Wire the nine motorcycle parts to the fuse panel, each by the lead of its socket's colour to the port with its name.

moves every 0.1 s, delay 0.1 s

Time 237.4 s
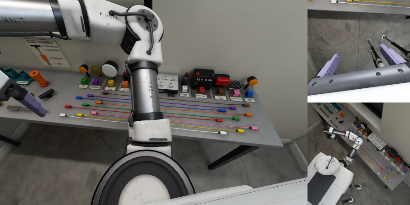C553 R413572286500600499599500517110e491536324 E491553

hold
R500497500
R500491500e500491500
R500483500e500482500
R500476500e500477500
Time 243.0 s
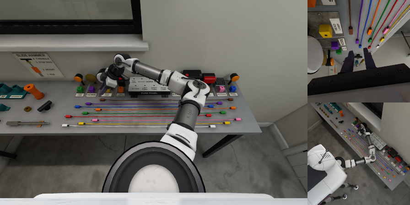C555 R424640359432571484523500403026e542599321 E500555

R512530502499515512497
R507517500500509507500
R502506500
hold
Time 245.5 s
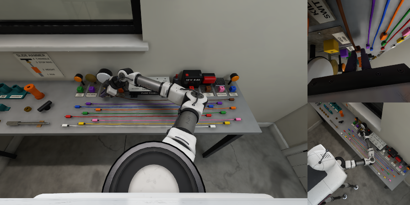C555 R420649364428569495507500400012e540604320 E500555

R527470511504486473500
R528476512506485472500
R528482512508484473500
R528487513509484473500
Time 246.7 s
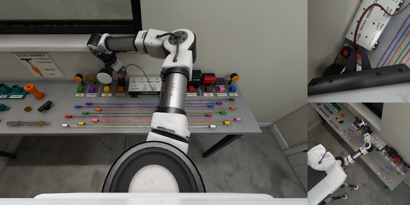C555 R457630385529592527568500427012e519555330 E500555

R513530526508493493500
R507529521504496497500
R505522516503498498500
R502512508
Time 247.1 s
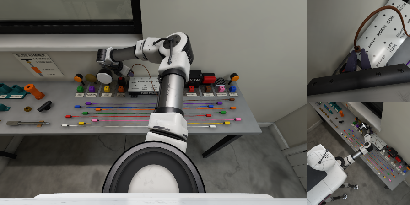C555 R463641396536583543577499436012e517559331 E500555

R500504502
hold
hold
hold
hold
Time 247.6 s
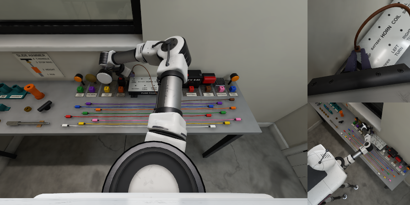C555 R464644399537582544577500436012e516561332 E500555

R501500500
hold
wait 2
R499507500
R499514501
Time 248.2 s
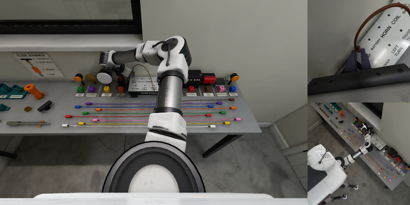C555 R464644399537582544577500436012e516561332 E500555

R499515501
R500510500
R500507499
R500506499
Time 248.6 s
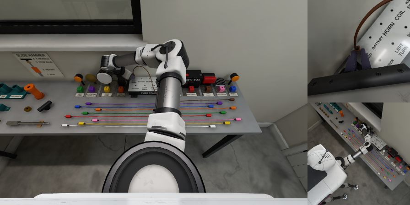C555 R464649399537582544577500436012e515564333 E500555

hold
hold
hold
R501509501
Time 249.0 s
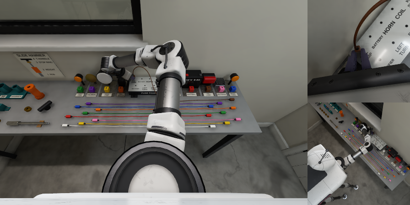C555 R464650399537582544577500436012e515564333 E500555

R501514501
R501514501
R501512501
R501508501
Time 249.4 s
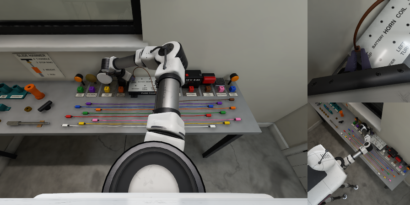C555 R464652399537581545577500436012e514566334 E500555

R500504501
R500500501
R500498500
hold
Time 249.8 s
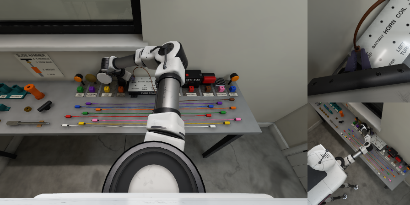C555 R464651399537582544577500436012e514565333 E500555

R500497500
hold
hold
R500498500500500500511
hold
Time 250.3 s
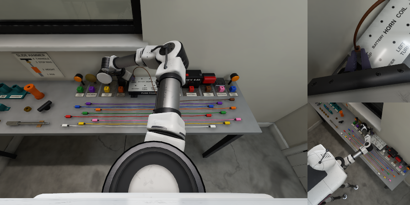C555 R464651398536582544577500436012e515565333 E500555

hold
hold
hold
hold
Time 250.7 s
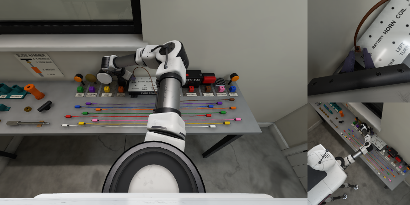C555 R464651399536582544577500436023e515565333 E500555

R497492497
R492477491
R490463484500502500500
R491455479499505501500
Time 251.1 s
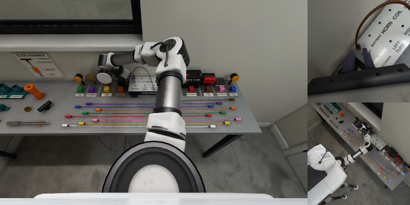C555 R462644396537582544577500436023e515562332 E500555

R502458475497514503500
R521469472495527506500
R535482472494536508500
R541490474494540510500
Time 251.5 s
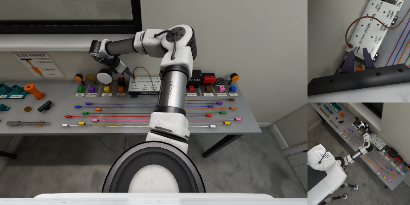C555 R466629385541586529557501418023e518552330 E500555

R543494477496541511500
R544496478497541511500
R544496478499540511500
R543495479501540511500
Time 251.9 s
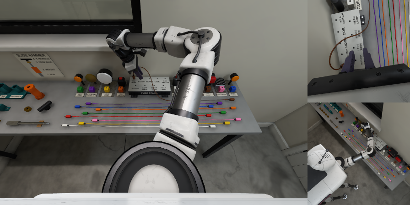C555 R484626375536593501501500400023e533551325 E500555

R544495479502539511500
R545495479503539510500
R546497481505539510500
R548498483507539509500
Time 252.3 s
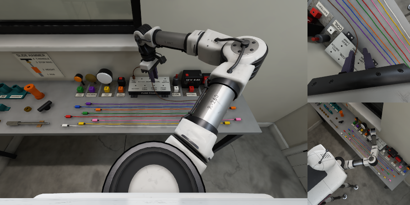C555 R502624367517598489445500416023e554551312 E500555

R550498485509539508500
R551499487511539507500
R552501489512539506500
R554502491513538504500e529501445
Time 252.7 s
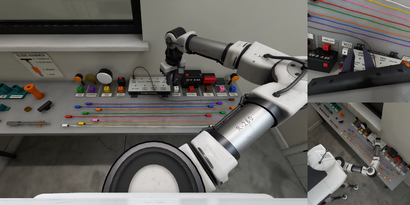C555 R524623361501600499408500461023e572549291 E500555

R556504494514538502500
R558505496515538500500
R560506498515537498500
R561508500516537496500
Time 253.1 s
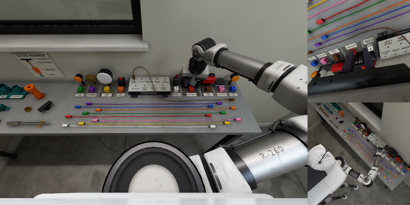C555 R548625358504598519401500516023e582549268 E500555

R562509503516537493500
R564510505515537491500
R564511506514537489500
R564513506512537487500
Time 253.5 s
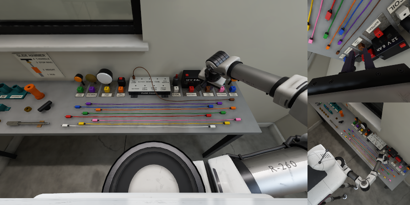C555 R575629360528590532425500566023e584548258 E500555

R561517506511536484500
R557522505509535482500
R549528504507532481500
R538532502505528482500
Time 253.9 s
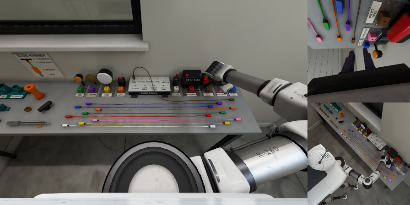C555 R600637362562576521468500595023e584554267 E500555

R528533501503522484500
R520530500501517486500
R512522500500511489500
R504510500500505494500
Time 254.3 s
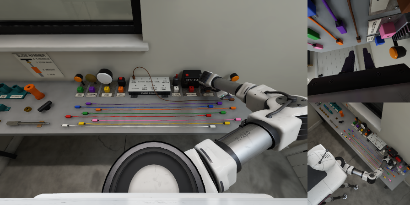C555 R612651362580560502497500600023e581569282 E500555

R500502500
hold
hold
hold
R511505502
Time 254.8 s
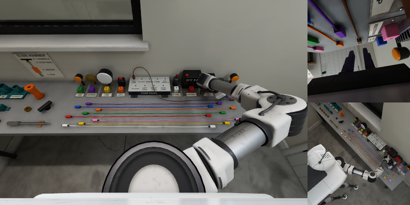C555 R612652362582557501499500600023e580572285 E500555

R521511504
R524515504
R520515503
R514514502500499500500
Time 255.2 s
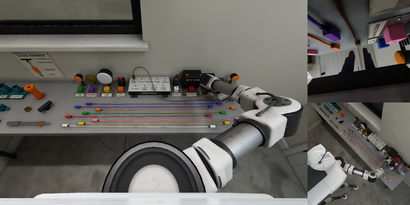C555 R619656363582557500500500600023e580575286 E500555

R508512501500499500476
R503508500
R501503500
hold
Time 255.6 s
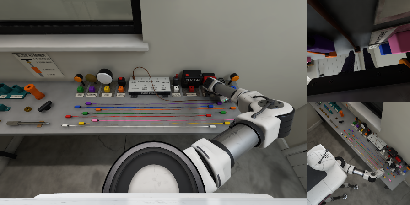C555 R623661364582557501499500600023e579579286 E500555

hold
hold
R499498501500501501500
R494487503500504506500
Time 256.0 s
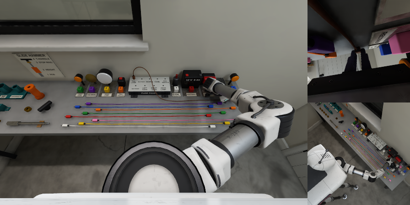C555 R623661364582557501499500600013e579579286 E500555

R488475506501507512500
R483468507501511518500
R480467507502514521500
R479471507504517523500
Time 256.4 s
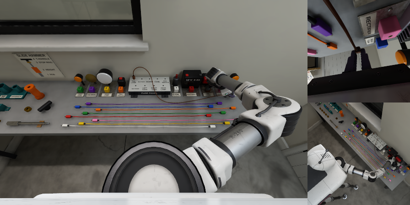C555 R619652366572569494509500600012e579574286 E500555

R481476507505518523500
R482481506507518523500
R483485505509519522500
R484488505510519521500
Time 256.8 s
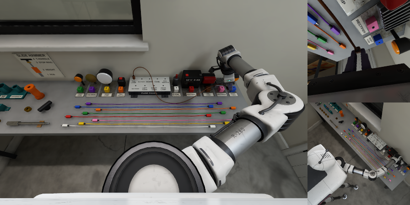C555 R611641369542590485534500594012e578572289 E500555

R484489505511519521500
R484491505513519520500
R484492506514519518500
R484494506515519517500
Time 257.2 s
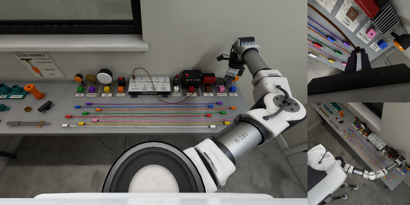C555 R604636371509599494559500580012e580574286 E500555

R484495507517519516500
R484497507518519515500
R483498508519519514500
R483503509520519512500
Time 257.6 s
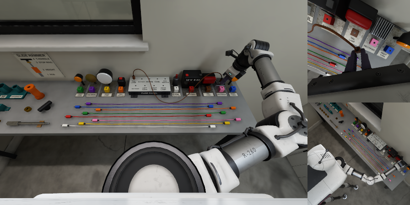C555 R597634374487597518580499560012e584580275 E500555

R485510511519518510500
R488520512516515508500
R491529513511511505500
R494530510507506503500
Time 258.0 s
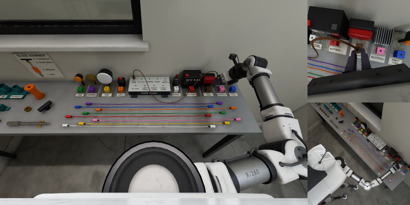C555 R590638379481586548593500537012e587593261 E500555

R496525507504503501500
R499514504
hold
hold
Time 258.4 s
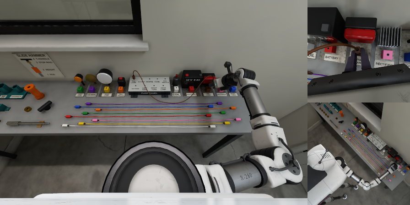C555 R588648382482582555595500531012e585601260 E500555

hold
hold
hold
R499504499
R498508499
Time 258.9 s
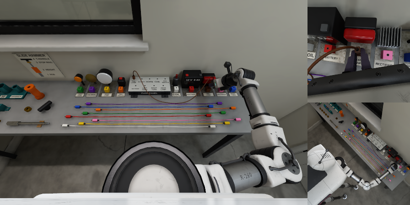C555 R588648382482582555595500531012e585600260 E500555

R498509499
R500508499
R501507500
R500506500
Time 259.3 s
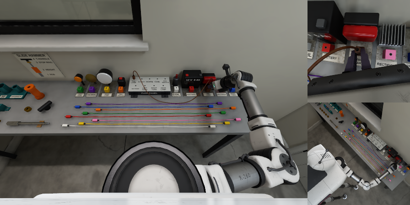C555 R588651382482582555595500531012e585602260 E500555

hold
R500505500
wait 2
R500511500
R500516500
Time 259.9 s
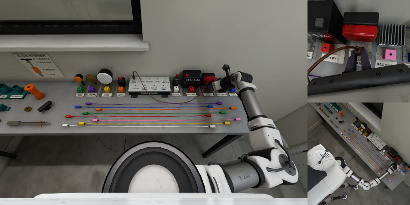C555 R588652382482581555595500531012e584603260 E500555

R500517500
R500517501
R499509500
R500504500
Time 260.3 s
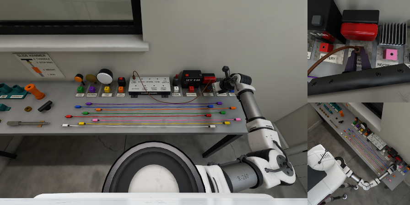C555 R588653382482580556595500531012e584604260 E500555

R500501499
R500498499
hold
hold
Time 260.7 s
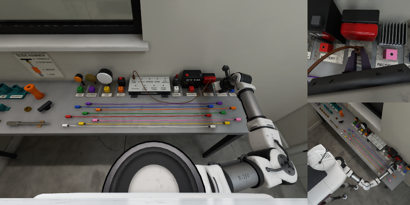C555 R588653382482582555595500531012e584603259 E500555

R500498499500500500511
hold
hold
hold
hold
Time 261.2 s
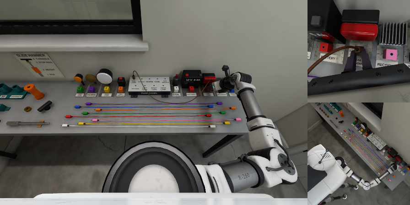C555 R588653382482582555595500531022e584603260 E500555

hold
R501492496
R503477489
R506464482497498499500
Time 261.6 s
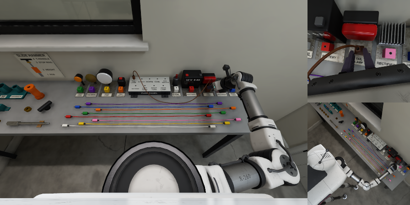C555 R588650380482582555595500531023e585602259 E500555

R506458477493495498500
R506464477487489495500
R504477479480484491500
R502488483477480488500
